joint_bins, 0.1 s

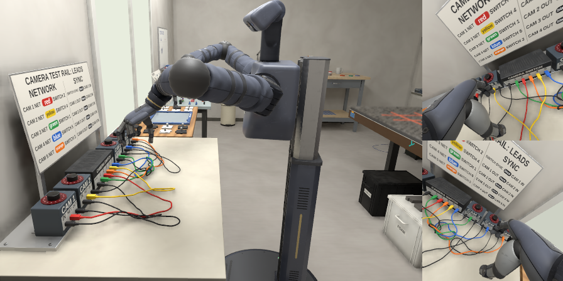R joints 121 49 -112 123 -107 63 -105, 499 -137 256, -1 8 -100, 99 13 0, 72, tips 15 3 124, 24 90 125, 6 91 125, -10 40 66, -21 39 60. L joints 118 60 -117 131 -119 80 -78, 478 246 214, 4 -7 -100, -90 -44 0, 73, tips 15 -3 124, 23 -91 126, 6 -91 125, -10 -41 66, -21 -39 60. Torso joints 681. Base. Camera 72 1193 544, 15 -94 -31, -99 -16 1

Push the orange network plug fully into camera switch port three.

128 128 128 128 128 128 128 192 128 128 128 128 128 128 128 128 128 128 128 128 128 128 128 134 143 130 132 133 122 103 193 128 128 128 128 128 128 128 128 128 128 128 128 128 128 128 128 128 128 128
